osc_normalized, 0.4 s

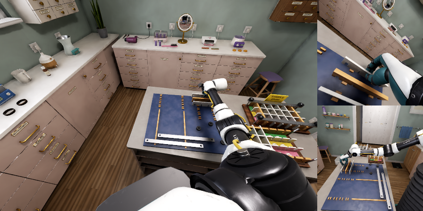R 504 -653 56, 5 -4 -100, 84 -54 6, 1, tips 15 39 124, 23 55 125, 7 55 125, -9 41 57, -21 40 52. Base. Head -26 48. Camera 64 -41 674, 60 -29 -75, -44 -90 0

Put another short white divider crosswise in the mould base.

[-0.002, -0.001, 0.280, 0.000, 0.000, 0.000, 1.00, 0.000, 0.000, 0.000, 0.003, 0.006, -0.001, 0.000, 0.000, 0.000, -0.004, 0.015, -0.007, -0.004, 0.011, -0.010, 0.000, 0.000, 0.000, 0.000, 0.000]
